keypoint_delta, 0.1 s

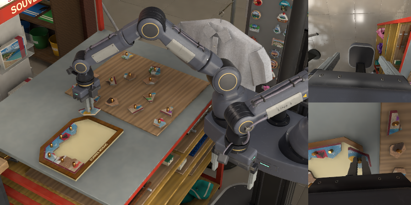R -278 1206 1445, 0 100 0, 59 -1 80, 10. L 216 1045 935, 0 100 0, -78 0 62, 110. Base. Camera 1281, -1 63 77, 100 1 0

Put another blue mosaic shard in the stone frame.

R483511483503499507493499489 L500500500501500500501500500 B500500500
